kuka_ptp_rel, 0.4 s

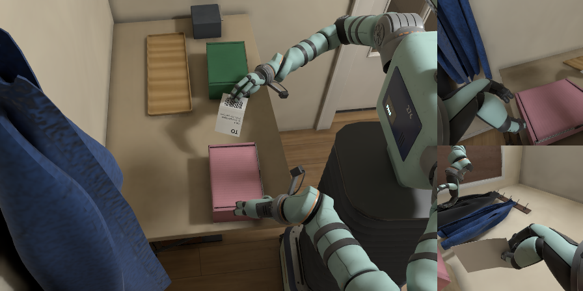R joints 6 57 -23 119 25 16 10, 456 -185 1041, 73 55 -39, 20 37 91, 0, tips 14 35 103, 19 42 104, 3 43 104. L joints 81 77 -92 135 47 -52 141, 427 133 1010, 4 -57 -82, -98 -18 8, 46, tips 13 -10 105, 18 -69 105, 4 -68 105. Torso joints 298. Base. Camera 514 599 1881, -1 -59 -80, -100 2 -1

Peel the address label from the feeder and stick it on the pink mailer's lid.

R: PTP_REL {A1 16.01, A2 -4.15, A3 -15.94, A4 -4.18, A5 -4.78, A6 1.20, A7 1.65}
L: GRIP(46.0)
